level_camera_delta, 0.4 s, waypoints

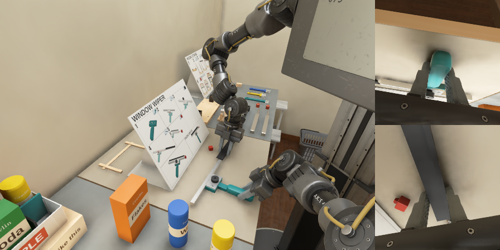R 175 577 761, -12 99 -7, 86 7 -51, 28. L 205 576 522, -49 83 27, -48 0 -87, 25. Base. Camera 594, 1 51 86, 100 -2 0

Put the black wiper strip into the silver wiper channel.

R494501495500500500472 L500500500500500500476 B500500500
